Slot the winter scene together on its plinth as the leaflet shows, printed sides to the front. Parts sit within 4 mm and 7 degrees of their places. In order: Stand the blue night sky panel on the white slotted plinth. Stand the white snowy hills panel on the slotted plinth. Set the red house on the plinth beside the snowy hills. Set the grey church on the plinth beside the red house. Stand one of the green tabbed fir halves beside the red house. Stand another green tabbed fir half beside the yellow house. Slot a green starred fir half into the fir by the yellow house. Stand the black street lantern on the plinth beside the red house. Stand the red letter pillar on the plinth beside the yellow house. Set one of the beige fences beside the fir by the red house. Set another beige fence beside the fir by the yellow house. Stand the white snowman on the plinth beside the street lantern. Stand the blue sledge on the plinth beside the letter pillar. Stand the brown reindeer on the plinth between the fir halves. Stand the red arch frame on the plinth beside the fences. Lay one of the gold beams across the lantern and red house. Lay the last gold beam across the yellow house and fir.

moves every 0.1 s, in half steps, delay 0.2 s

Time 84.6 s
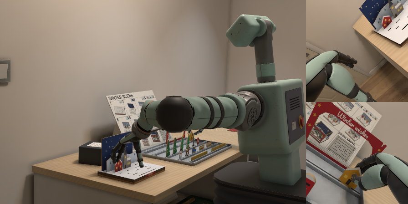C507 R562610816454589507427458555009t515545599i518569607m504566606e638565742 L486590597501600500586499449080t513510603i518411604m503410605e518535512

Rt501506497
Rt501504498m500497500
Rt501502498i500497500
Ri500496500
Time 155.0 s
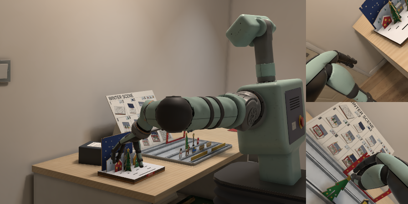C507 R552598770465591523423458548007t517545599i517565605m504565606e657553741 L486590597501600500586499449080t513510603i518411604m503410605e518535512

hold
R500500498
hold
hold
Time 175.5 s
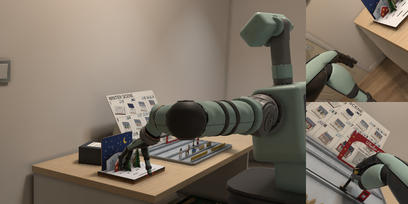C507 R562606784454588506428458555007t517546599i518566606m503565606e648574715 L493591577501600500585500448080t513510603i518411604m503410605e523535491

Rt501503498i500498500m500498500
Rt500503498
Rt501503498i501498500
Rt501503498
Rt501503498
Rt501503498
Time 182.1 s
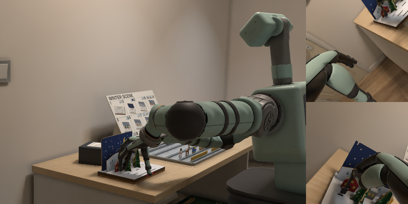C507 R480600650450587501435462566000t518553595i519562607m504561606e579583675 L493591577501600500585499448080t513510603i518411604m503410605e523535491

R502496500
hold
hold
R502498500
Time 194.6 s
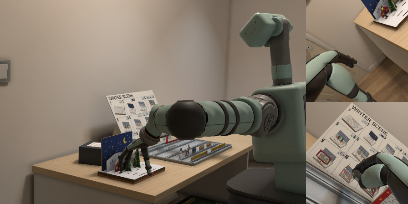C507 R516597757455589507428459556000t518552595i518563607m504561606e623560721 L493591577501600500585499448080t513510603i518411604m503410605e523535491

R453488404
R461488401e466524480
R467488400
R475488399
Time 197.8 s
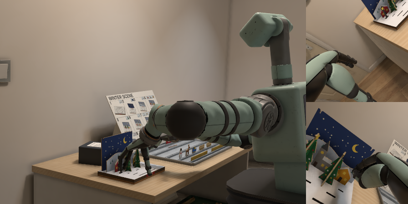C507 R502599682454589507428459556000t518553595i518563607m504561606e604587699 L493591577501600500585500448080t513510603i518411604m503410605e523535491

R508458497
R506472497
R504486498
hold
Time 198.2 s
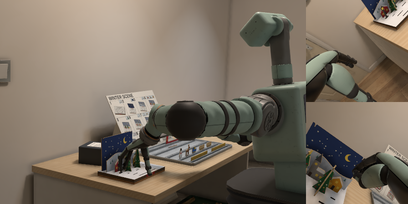C507 R504590681455589507428459556000t518553595i518563607m504561606e603584701 L493591577501600500585499448080t513510603i518411604m503410605e523535491

hold
B502496500
B506485500
B511473500
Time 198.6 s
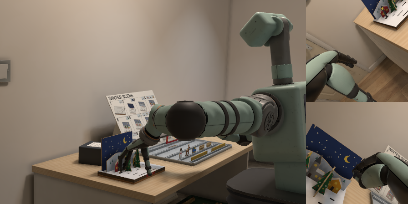C507 R504589681455589507428459556000t518553595i518563607m504561606e603584701 L493591577501600501585500448080t513510603i518411604m503410605e524535492

B514468500
B513472500
B508483500
hold
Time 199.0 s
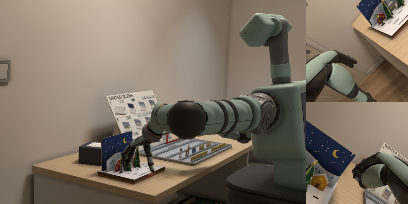C507 R506590695455589506428459556000t518553595i518563607m504561606e605584711 L495590590501600500585499447080t513510603i518411604m503410605e525536502

hold
hold
hold
hold
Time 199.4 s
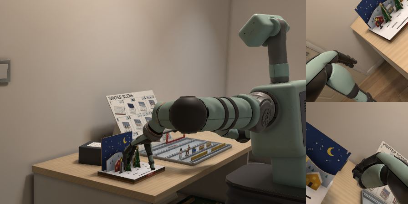C507 R506589695454589507428459556000t518553595i518563607m504561606e605584716 L495591591501600501585500448080t513510603i518411604m503410605e526535506

hold
hold
hold
R502494496
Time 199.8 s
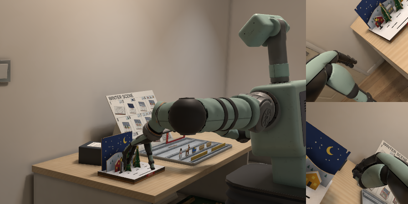C507 R506590697455589507428459556000t518553595i518563607m504561606e605584716 L495591592501600500585499447080t513510603i518411604m503410605e526535506

hold
Rt500497501i500502500m500499499
Rt498482508i499510500m500489492
Rt497463511i497519499m501479478
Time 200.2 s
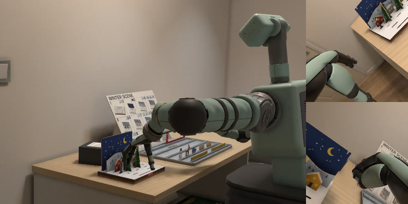C507 R506589696455589507428459556000t518552596i518563607m504560605e605584716 L495591592501600500585500448080t513510603i518411604m503410605e526535506

Rt496449508i496522498m501478468
Rt497453501i496517497m502489470
Rt498469497m501498481
Ri498503499m500499492
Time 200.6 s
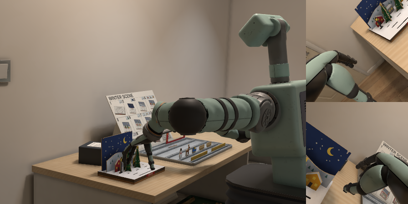C507 R506589696455589507428459556037t514512607i515584606m505538578e605584716 L495591592501600500585500448080t513510603i518411604m503410605e526535506

Rm500499495
Rt499502500i499499500
R506496515500502498500t500508500i500494502 L502484500
R514494534498504496500t500512496i500489497m500500499 L504468502
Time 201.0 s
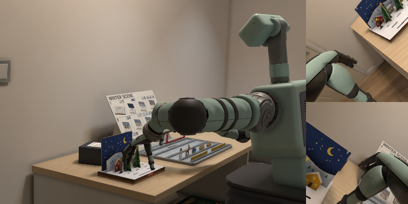C507 R506589696455589507428459556059t513491604i513589604m505537564e605584716 L495591592501600500585499448080t513510603i518411604m503410605e526535506

R522494557497506494500t500514489i500485491 L505448511
R527494578497510490500t500512487i500488487 L503430523
R532494592496512483500t500510490i500491489e524470535 L504424533
R531494596496514481500t501510495i501491495e520464535 L503428541
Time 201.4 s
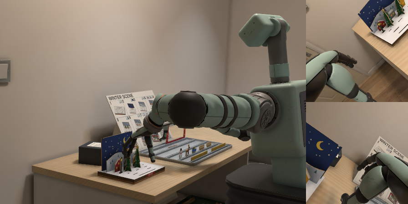C507 R510589708460591507429464560034t513507595i513571597m505537563e609582720 L495580594501600500585500448080t513510603i518411604m503410605e524530508

R531492596494518479500t501510498i501490498e513468528 L504438539500500502500
R531492596495520477500t500505500i501495500e505468523 L504452535
R529492596495520477500i501495500 L503470527
R531492596495520477500 L504484521
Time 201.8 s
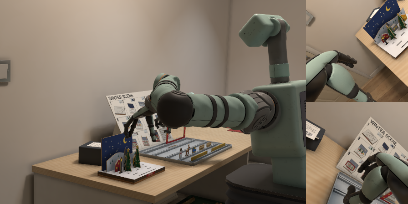C507 R517588730476597507432478570018t514518591i514561592m505537563e613574727 L496567603500600500585500448080t513510603i518411604m503410605e516533516

R532492594495520475500i500497500 L503494510
R531492596495520475500t501502500
R529492596495518477500t500500499i500498499 L502498500
R529494596496518479500t500502499i500496499m500500498
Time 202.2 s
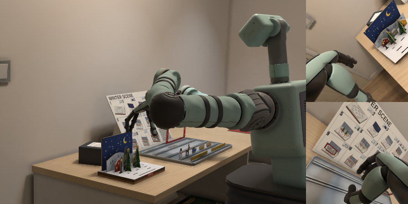C507 R523588749492600505440491579017t514518591i514558592m505537563e613569729 L496566606500600500585500448080t513510603i518411604m503410605e514534519

R531494596498518480500t500502500i500501500m500500499
R532494594498516482500t500502500i500499500
R529500584498512486500i500502500m500500501
R524510569499508490500i500501500
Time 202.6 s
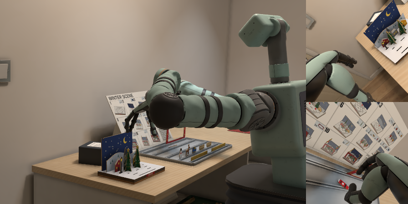C507 R531587773511599500452505587014t514521591i514557591m505537561e607559731 L496566606500600500585500448080t513510603i518411604m503410605e513534519

R517530546501506494500
R511552525
R505564511
R502568502
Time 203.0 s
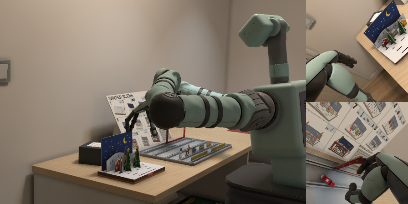C507 R534594784516599498456509589013t514521590i514558591m505537562e604557730 L496566606500600500585500447080t513510603i518411604m503410605e513534519

R502558498502500500500
R502540496
R502520496
R502504498
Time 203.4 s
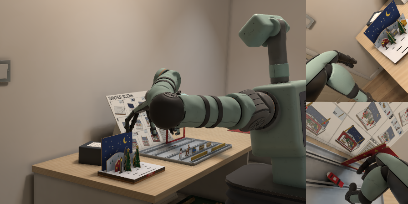C507 R534607784516599498456509590013t514521590i514558591m505537562e604562729 L496566606500600500585500447080t513510603i518411604m503410605e513534519

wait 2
L502498498
hold
R502500500496500502500
R504504502492500503500
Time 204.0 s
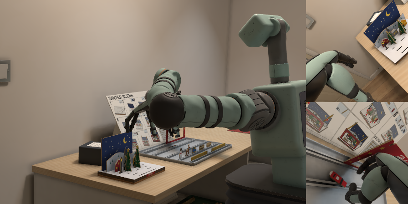C507 R534608784516599499456508590013t514521590i514558591m505537562e604563728 L496566606500600500585500447080t513510603i518411604m503410605e514534519

R506506503490500503500
R506506503488500501500
R506506503488500501500
R506506503488502503500
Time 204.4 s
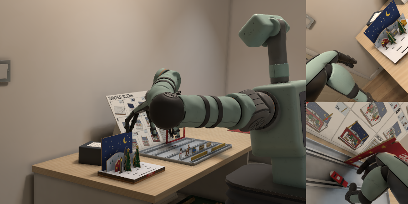C507 R535610785515599492456514589013t514521590i514558591m505537562e602561728 L496566606500600500585500447080t513510603i518411604m503410605e514534519

R506514501492502503500
R507526495
R509528493
R507522493
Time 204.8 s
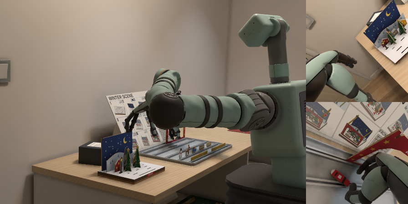C507 R535613785513598485457520588013t514521590i514558591m505537562e599561727 L496566606500600500585500447080t513510603i518411604m503410605e514534519

R507514495
R504508496
R504506496
R504502496
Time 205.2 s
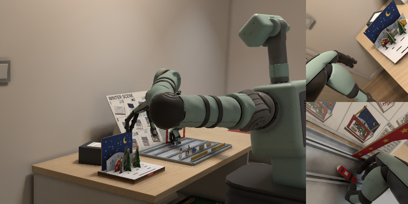C507 R536618785513598485457520588013t514521590i514558591m505537562e600563726 L496566606500600500585500447080t513510603i518411604m503410605e514534519

hold
hold
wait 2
R504496496
R505496494
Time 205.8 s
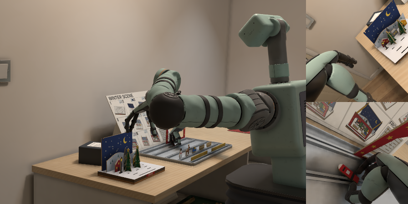C507 R536619785513598485457520588013t514521590i514558591m505537562e600563726 L496566606500600500585500447080t513510603i518411604m503410605e514534519

hold
hold
R502498498t500501500i500499500
Rt501505500i501495500
R502498498
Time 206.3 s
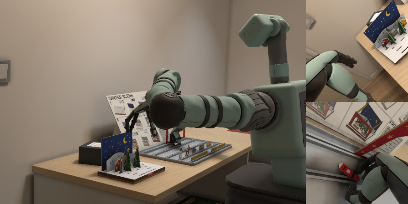C507 R537619784513598485457520588013t514521590i514558591m505537562e601564726 L496566606500600500585500447080t513510603i518411604m503410605e514534519

Ri500495500
Ri500495500
hold
Rt500502500i501495500
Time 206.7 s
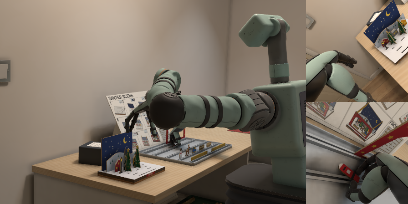C507 R536620784513598485457519588007t515525590i515553591m505537562e600564726 L496566606500600500585500447080t513510603i518411604m503410605e514534519

Rt500498500i500499500
Rt500501499i500498499m500500499
Rt500502499i500497498m500500497
R504494498
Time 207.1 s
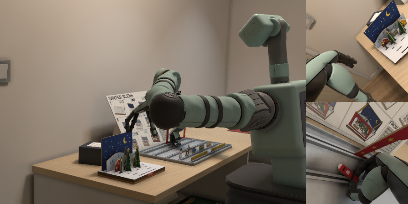C507 R536620784513598485457520588005t515525590i515550592m505537562e600564726 L496566606500600500585500447080t513510603i518411604m503410605e513534519

R504492498t501504500i501497499m500500497
R502490498t501504499i501497499m500500497
R502488498
R502486498i500496499m500500497
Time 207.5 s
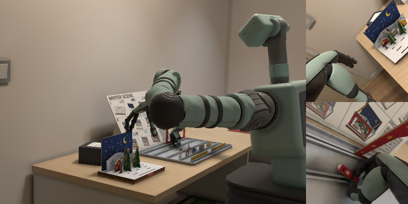C507 R537619784513598485457520588004t515526590i516549591m505537559e601563726 L496566606500600500585500447080t513510603i518411604m503410605e514534519

R502484498t500503499
R502484498m500500498
R502488498
hold
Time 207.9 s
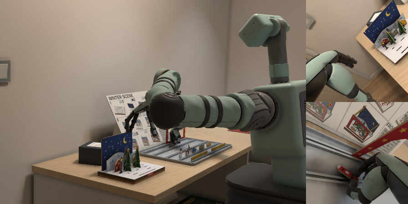C507 R536617785513598485457519588002t515528590i515549592m505537556e601563727 L496566606500600500585500447080t513510603i518411604m503410605e514534519

Ri501495497m500501499
hold
R502496496
R510492487
R519488476e539514514
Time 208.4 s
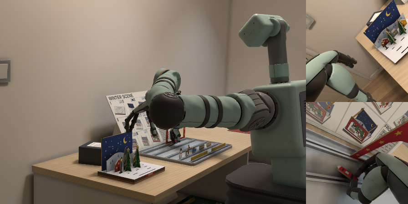C507 R536616785513598485457520588003t515528590i515548592m505538554e601563727 L496566606500600500585500447080t513510603i518411604m503410605e514534519

R525486471
R528484469
R523484472
R517488478
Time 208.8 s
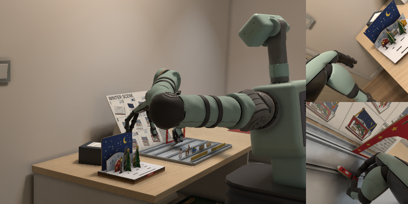C507 R541614779513598486457519588003t515528590i515548592m505538554e612567730 L496566606500600500585500447080t513510603i518411604m503410605e514534519

R510492487
hold
R502496496
hold
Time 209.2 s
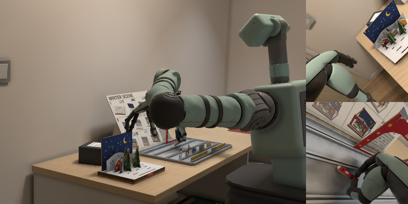C507 R543612776513598485457519588003t515528590i515548592m505538554e615568731 L496566606500600500585500448080t513510603i518411604m503410605e514534519

hold
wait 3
R500498500
hold
hold
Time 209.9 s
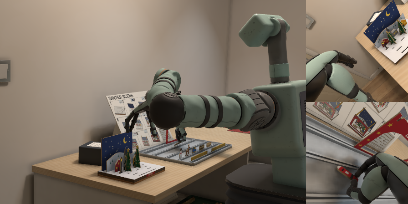C507 R543613776513598485457520588003t515528590i515548592m505538554e615568731 L496566606500600500585500447080t513510603i518411604m503410605e514534519

R502496498
hold
R501492492500500504500 Lt500495501i500505501m500505500
R497484475501502510500 Lt500490501i500510501m500511500
R493476457502504518500t499502500i501495496 Lt500489501i500512501m500512500
R488470442503506525500 Lt500488500i500512500m500512500
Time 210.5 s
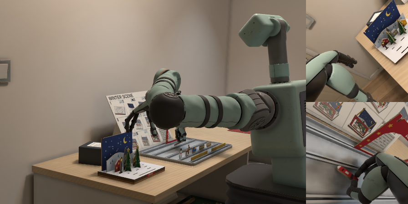C507 R542612775512598485456519588003t515528590i515548592m505538554e616568731 L496566606500600500585500447080t513509604i518412605m503411605e514534519

R485468436503508528500 Lt500489500i500511500m500512500
R485466434503508530500 Lt500489500i500511500m500512500
R486466432503508530500 Lt500488500i500511500m500512500
R486468432503508530500 Lt500489500i500512500m500512500
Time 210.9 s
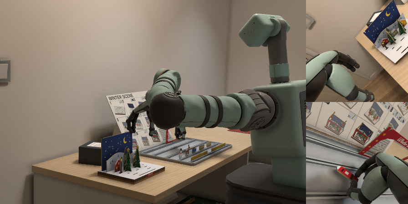C507 R538606762491599488458508591004t515526590i515548591m505538554e626573731 L496566606500600500585500447051t513493605i518430606m504429605e514534519

R483468434503506530500 Lt500490500i500513500m500512500
R483468434503506528500 Lt500490500i500506500m500505500
R484468432501506528500 Lt500494500i500506500m500506500
R485468434503508530500 Lt500496500
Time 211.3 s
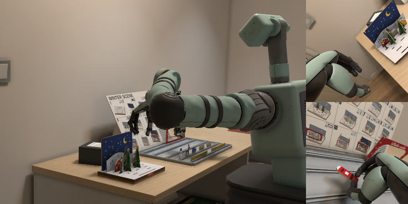C507 R534599748468594492463496593004t515526591i515548591m505538554e630579728 L496566606500600500585500447024t513481605i518444606m504443605e513534519

R485468434503508530500 Lt500499499i500503499m500501499
R484468432503506528500e489530477 Lt500494498i500505498m500502499
R484468432503506528500e485528474 Lt500498500i500500499m500501500
R483470434503506530500e482532468 Li500499501
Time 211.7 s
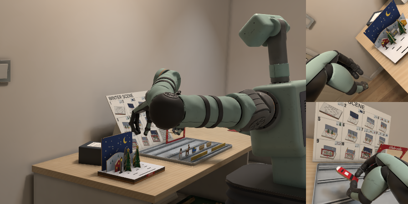C507 R530592733448585496470486595004t515526591i515548591m505538554e628586723 L496566606500600500585500447015t513476604i518449605m504447605e513534519

R483470434503508530500e478534463
R483472434505508529500e474534461
R483470434505506531500e472532459
R483470434503506530500e471528458
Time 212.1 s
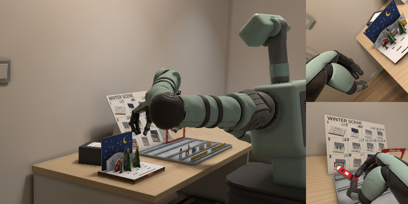C507 R525585719430571501480479596004t515526591i515548591m505538554e624593715 L496566606500600500585500448013t513474605i518448606m504448605e513534519

R483470434503508530500e469524458
R483470434505508531500e467520458
R483472434505506529500e467518458
R483472438503506527500e467514458
